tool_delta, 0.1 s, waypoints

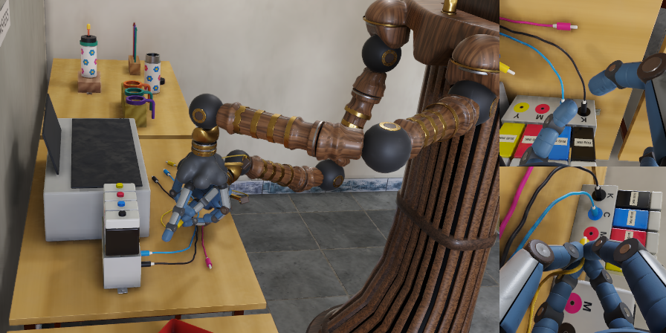R -104 887 1589, -49 27 -83, -71 -68 19, 2, tips 0 -10 179, 12 0 177, 0 11 178, -10 2 179. L -57 792 1426, -1 100 0, 89 1 -46, 26, tips 0 23 163, 145 0 158, 0 -23 163, -144 0 159. Base. Camera 959, 4 41 91, 100 -9 0

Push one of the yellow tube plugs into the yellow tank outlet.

R494508524477478508498t500512493i485500491m500483489r519498488 L476541498499500510499t500500500i500500500m500500500r499500499 B500500500
